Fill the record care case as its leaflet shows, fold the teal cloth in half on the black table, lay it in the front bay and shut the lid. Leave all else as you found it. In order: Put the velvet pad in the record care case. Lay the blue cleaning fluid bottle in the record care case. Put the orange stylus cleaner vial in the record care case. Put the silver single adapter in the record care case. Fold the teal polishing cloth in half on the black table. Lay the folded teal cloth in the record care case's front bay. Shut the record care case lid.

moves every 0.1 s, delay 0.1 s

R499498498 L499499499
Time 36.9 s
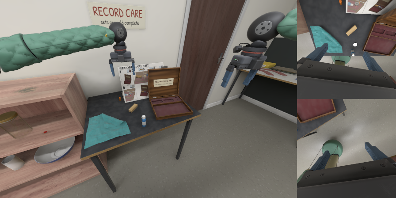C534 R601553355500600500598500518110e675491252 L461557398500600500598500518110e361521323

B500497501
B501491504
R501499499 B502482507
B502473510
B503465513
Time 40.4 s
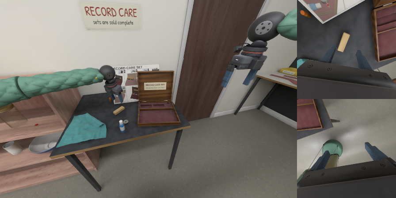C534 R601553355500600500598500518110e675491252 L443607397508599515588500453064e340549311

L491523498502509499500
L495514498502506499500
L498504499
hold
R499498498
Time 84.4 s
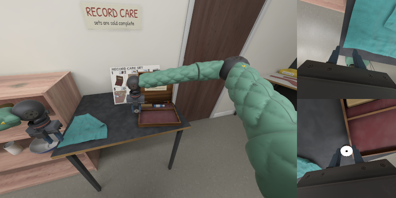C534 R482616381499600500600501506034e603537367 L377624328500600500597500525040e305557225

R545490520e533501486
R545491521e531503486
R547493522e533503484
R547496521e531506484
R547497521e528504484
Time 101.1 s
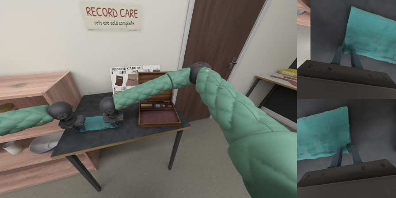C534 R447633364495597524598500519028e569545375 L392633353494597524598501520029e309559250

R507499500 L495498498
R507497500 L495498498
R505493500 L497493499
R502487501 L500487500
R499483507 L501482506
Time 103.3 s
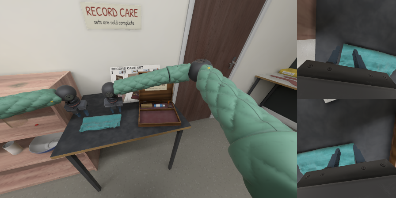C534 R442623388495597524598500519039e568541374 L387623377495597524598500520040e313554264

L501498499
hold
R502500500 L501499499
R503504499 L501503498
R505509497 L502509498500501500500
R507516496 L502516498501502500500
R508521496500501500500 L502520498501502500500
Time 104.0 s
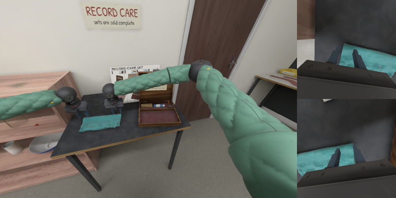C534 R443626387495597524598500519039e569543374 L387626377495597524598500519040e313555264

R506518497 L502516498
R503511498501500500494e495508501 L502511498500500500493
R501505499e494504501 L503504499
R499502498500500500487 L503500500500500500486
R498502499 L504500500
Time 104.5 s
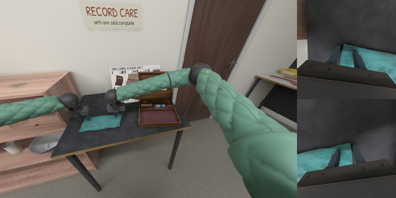C534 R445634387495597525598500518027e569547375 L388634376496597525598500518027e313559265

R498501499500500499490 L504500500500500500490
R497501498500500500490 L504500501500500500490
R498502499500500500495 L503500500500500501495
R498502499 L503500500
R499501499500500500494 L503500500500500500494
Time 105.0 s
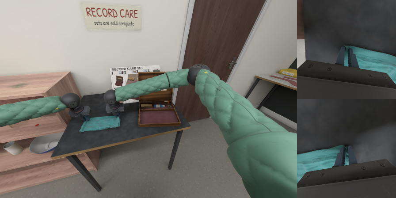C534 R443634386495597525598500518011e567548375 L389634377495597525598500518012e314559266

R498501499500500500494 L504500500500500500494
R499502499 L504500500
hold
hold
hold
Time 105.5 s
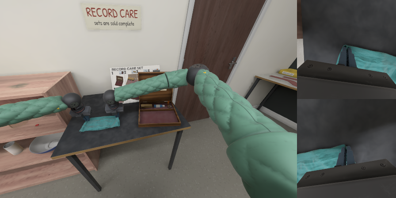C534 R442634386495597525598500518004e566548375 L390634377495597525598500518004e314559267

R501495500 L501493499e501505503
R502486500 L502485499e501503503
R505473499 L504472498
R509460497 L509459497
R515455495e513478496 L515454496
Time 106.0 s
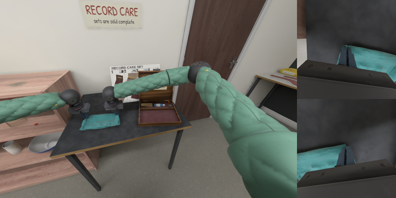C534 R443627386495597525598500518003e569543374 L391626376496597525598500518003e314556266

R521453494500501500500 L520452496500501500500e506484513
R528455493 L527456495500502500500e508482517
R534460492500501500500 L534460494
R543472491 L542471492500501500500
R548480489500502500500 L547480491500502500500
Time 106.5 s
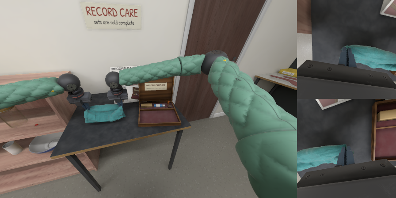C534 R457603382495597525599500517003e588529369 L405602374496597525599500516003e318547274

R551490488 L550490491e518493534
R552496487499502499500 L551496490500502500500e521492536
R551499487499502499500 L550498490
R551498487500502500500e545503482 L550498490500502500500
R552499487500502500500e547503479 L550499491
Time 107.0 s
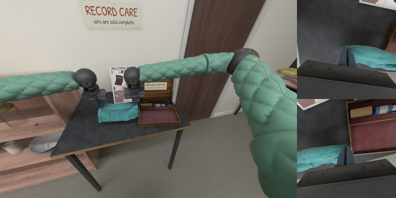C534 R482599377496597525599500514003e609529362 L429598369497597525599500513003e325543288

R552499488500502499500 L551499490500502500500
R552500488499502499500 L551499490
R552499488499502500500 L551499490499502500500
R552499487500502500500e547509469 L551499491499502500500e535497537
R553499487500502499500e546508465 L551499490500502500500e539496538
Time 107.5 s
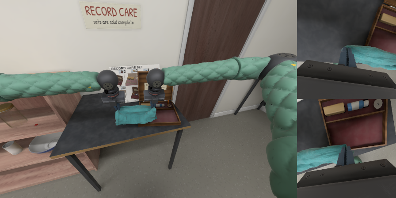C534 R509599370497597525599501510003e636532348 L457598364497597525600500510003e340540308

R551498487500502499500e544511464 L549499490500502500500e538498535
R549498488500502499500e542513462 L548499490500502500500e539501534
R545499489500502499500e537513463 L543499491e537500529
R538499490e531512466 L537500492500501500500e533500525
R527498492 L526499494e524501517
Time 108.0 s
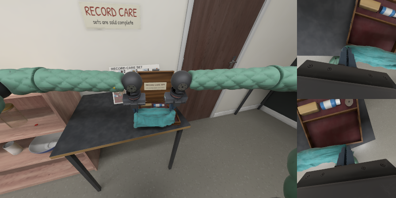C534 R539599363498597525600501507003e664538322 L485598359498597525600501506003e364537329

R516498495500501499500 L514499497500501499500e513502509
R506499498 L504499499e506503504
R501498499 L499499499500500500500e502502502
Le502505502
hold
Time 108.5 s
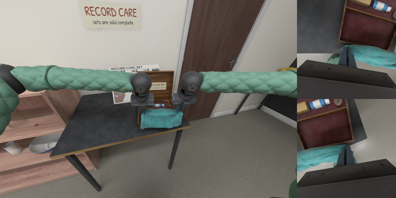C534 R545599362498597525600500506003e667540318 L492599358499597525600500505003e367537332

hold
hold
hold
hold
hold
hold
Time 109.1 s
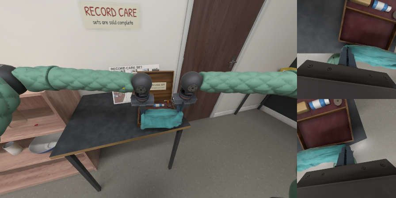C534 R545599362498597525600500506003e667540318 L492599358499597525600500505003e368537332

R499504500 L497504501
R499512501 L497512503
R498524503 L496525506
R497534507499501500500 L495535510
R497536516 L495537519
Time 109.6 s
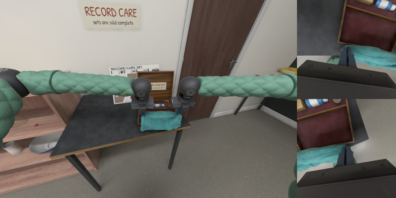C534 R544607363499597525600500506003e667542319 L491607360499597525600500505003e367541333

R497532526e490510515 L495532528
R497525534e489505516 L495525534
R497519538e487505517 L495519539500500500500
R498515537e486505517 L495516538e507511505
R498514533e487506516 L495515533
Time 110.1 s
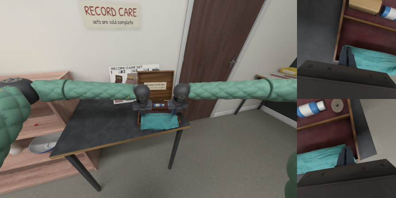C534 R543622381499597523600500505003e661547327 L490622379499597524600500505003e370551335

R498514528501500500500e487505515 L495513529
R498515524 L495514526
R499510519 L496511520
R499507514501500500509 L496508514500500500510
R500503507 L495504507
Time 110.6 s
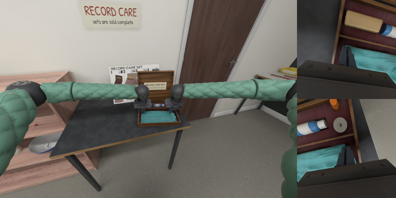C534 R543630394498597524600501505003e657549332 L489629391499597524600500505003e372555336

R502500501500500499516 L494501502501499501517
R502499499 L494499499
R502498499 L495498499500500500500
hold
hold
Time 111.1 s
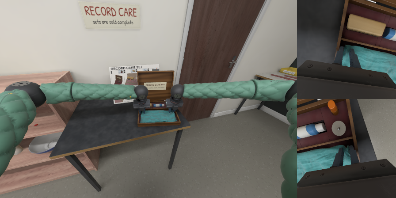C534 R544630394499597524600500505019e657549331 L487630392498597524600500505020e371555336

hold
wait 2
R498498498 L498499498
hold
hold
R499499499
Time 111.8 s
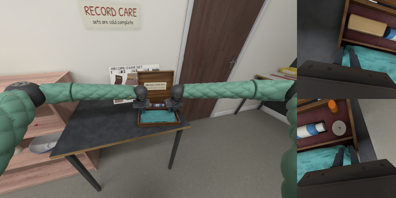C534 R544630394499597524600500505019e657549331 L487630392498597524600500505020e371556335

hold
R499497499 L499497499
R499493499 L499492499
R500486499 L499485499
R502476498 L500474501
R506467497499500500500e505488494 L502464504499500500540
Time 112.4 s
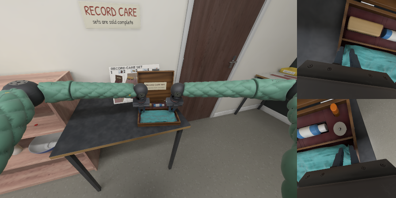C534 R544626394499597524600500505019e658548331 L487626392499597524600500505020e371554335

R516463494497500500500 L505460511498500500540
R526464491496500500500 L508463518497500500540
R534466489494500500500 L512461523496500500540
R537467488493500500500 L514459525495500500500
R537467487494500499500 L515457525494500499500
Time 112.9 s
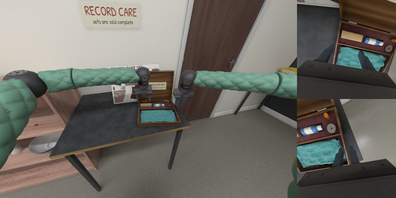C534 R557608390498599517600501505019e666544320 L492605401498598519600501505077e376544338

R536466487494500499500e515495476 L514455524495500499500
R536466487493501499500 L515454521495500499500
R536466488493501499500 L517453520495500500500e536481511
R533469488494500499500 L518452519495500500500e539480511
R528475490495500500500 L518454517495500500500e538483509
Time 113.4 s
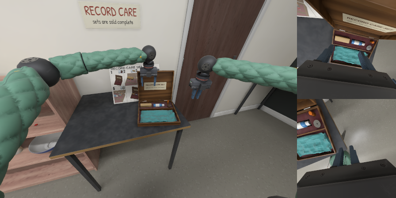C534 R577590384499600505600501505019e676543304 L501580414499600508600500505077e391534343

R519482493497500500500 L517455519495500500500
R510488495498500499500 L516455522495500500500
R504493497 L515458527495500499500
L513463531494500499500
L510471533495500500500
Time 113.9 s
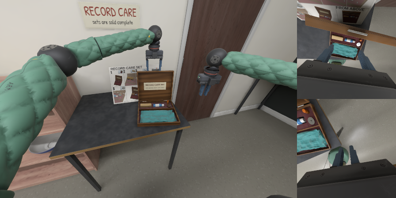C534 R584583381500600500600500505019e679543298 L510557427500600497600500505077e412524347

L508479533496500500500
L504489524498500500500
L500495514499500500500
L497498506
hold
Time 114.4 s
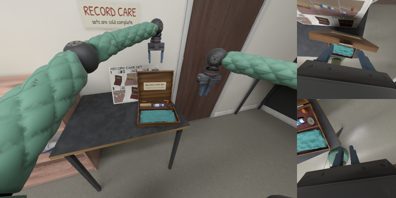C534 R584583381500600500600500505019e678543298 L513550441501599490600500505077e435521348

hold
hold
hold
hold
L499502498
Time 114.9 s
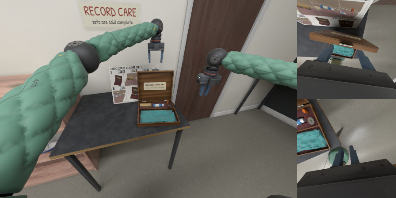C534 R584583381500600500600500505019e678543298 L513550441501600490600500505077e435521348

R499498499 L499507497
L499513496
L499518496
L499520496
L499517496
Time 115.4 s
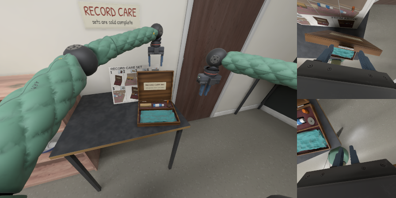C534 R584583381500600500600500505019e678543298 L513558440501600490600500505077e431525349

L499511497
L499507497
L499503498
L499500498
hold
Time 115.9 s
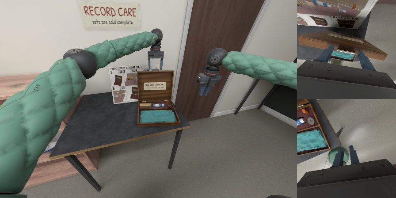C534 R584583381500600500600500505019e678543298 L513562440501600490600500505077e430527350

L499498498500500500479
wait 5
L499499498500500500497
hold
L499498493501500500497
L500497486502500500500
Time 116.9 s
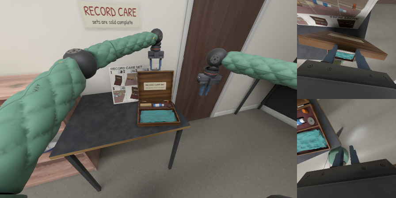C534 R584584381500600500600500505019e678543298 L513562439500600490600500505056e429527349

L500495475504500500500
L501495464506500500500
L501497455508500501500
L502499452509500501500
L502503450509500500500e472495493
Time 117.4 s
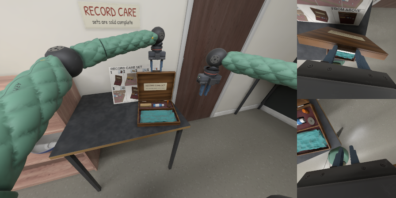C534 R584583381500600500600500505019e679543298 L514561422500600503600500505056e410524346

L502507450509500501500
L502511451509500501500
L502514452510500500500
L502518454510500500500
L502521456509500501500
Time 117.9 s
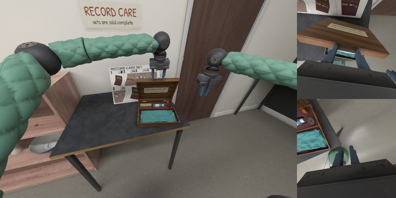C534 R585584382500600500600500505019e679543299 L515568397499597522600500505056e396521342

L502525457509500501500
L502528460508500501500
L502531463507500501500
L502535464507500500500
L501538468507500500500
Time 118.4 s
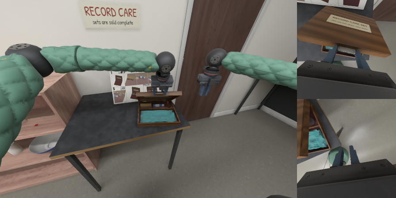C534 R585584382500600500600500505019e679543299 L517584375498592538600500505056e393524341

L501540472506500501500
L501543476506500500500
L501544479506500500500e511520508
L500540484505500501500
L500533489504500500500
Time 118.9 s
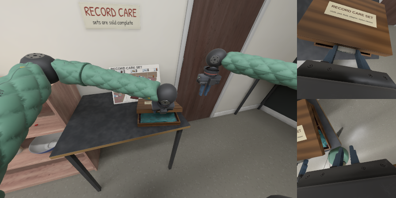C534 R585583382500600500600500505019e679543299 L517607363497586550600500505056e397532345

L500525493503500500500
L499519495503500500500
L499515496502500500500
L499513497501500500500
L499510497501500500500
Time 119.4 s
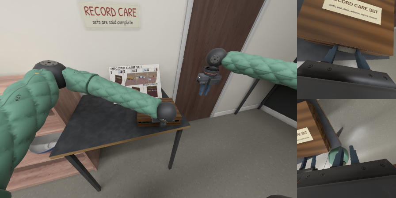C534 R585583382500600500600500505019e678543299 L517620360497583555600500505056e399539347

L499507498
L499503498
hold
hold
L499499498500500500518
hold
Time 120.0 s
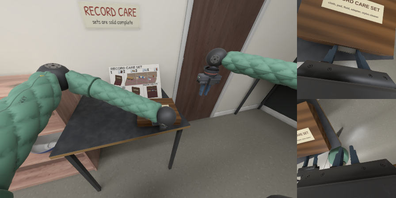C534 R584583382500600500600500505019e678543299 L517623359497582557600500505056e400540347

hold
hold
L499496499
L500492496
L499485492499500500500
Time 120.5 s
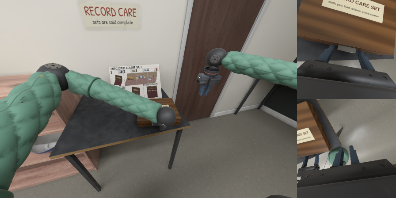C534 R585583382500600500600500505019e678543299 L517623359497583556600500505074e400540347

L497477487498500500500
L494473488496500500500
L489474493493500500500
L483474500490500500500
L477473505486500499500
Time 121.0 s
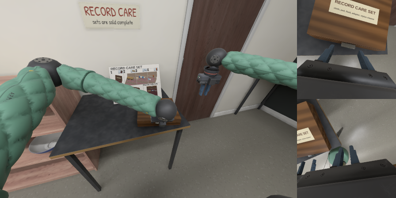C534 R584583382500600500600500505019e678543299 L515612355497586551600500505074e396534345

L474473508484500499500
L472472509483500499500
L472471509483499499500
L471469509483499499500
L474472508485500500500
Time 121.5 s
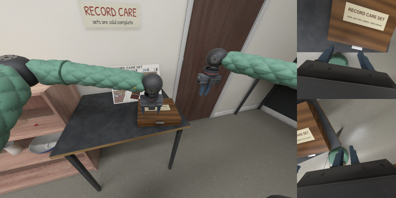C534 R585583382500600500600500505019e679543299 L500596360499598520600500506074e374530334

L477476507486500500500
L482480505489500500500
L488487503493500499500
L494493501496500500500
hold
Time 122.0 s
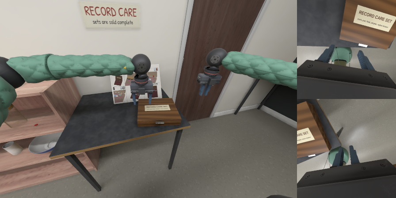C534 R585583382500600500600500505019e679543299 L490586363500600500600500506074e368530331

L499498499500500500500
hold
hold
R499498499500500500540
R499498499500500500540
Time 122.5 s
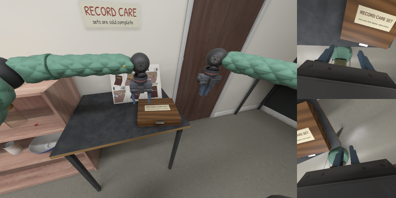C534 R585583382500600500600500505019e679543299 L490585363500600499600500506074e368530331

R499498498500500500540
R499498498500500500540
R499498499500500500532
hold
hold
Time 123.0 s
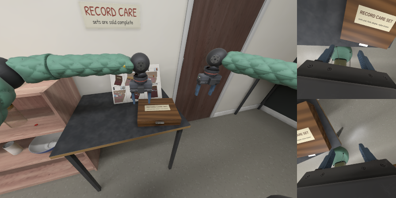C534 R585583382500600500600500505075e679543299 L490585363500600499600500506074e368530331

hold
hold
hold
hold
hold
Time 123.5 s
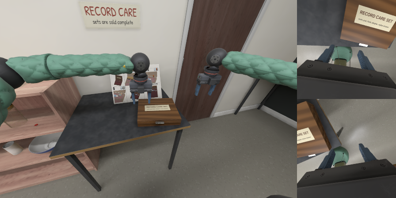C534 R585583382500600500600500505075e679543299 L490585363500600499600500506074e368530331

hold
hold
hold
hold
hold
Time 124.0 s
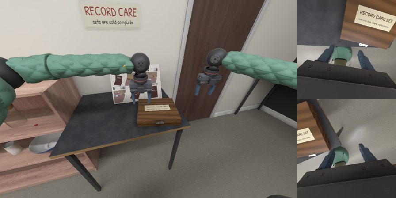C534 R585583382500600500600500505075e679543299 L490585363500600499600500506074e368530331

done
